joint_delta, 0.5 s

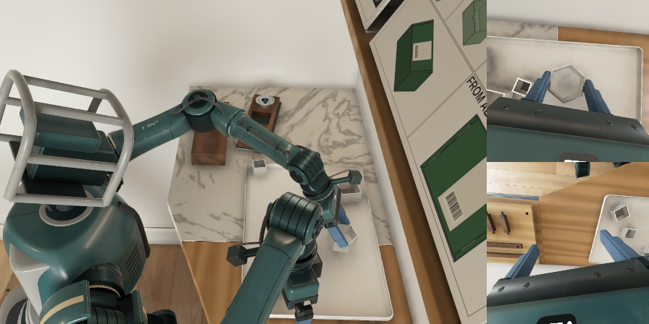R joints 144 57 -108 99 -56 113 -136, 370 -300 247, 0 0 -100, 0 100 0, 110. L joints 106 10 -104 70 93 -60 -145, 615 -32 66, 44 -24 -87, -47 -88 1, 60. Torso joints 266. Base. Camera 162 -763 986, 21 73 -65, 96 -27 0

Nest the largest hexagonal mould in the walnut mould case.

R501500500499500501499500 L576622500605525453524492 T499
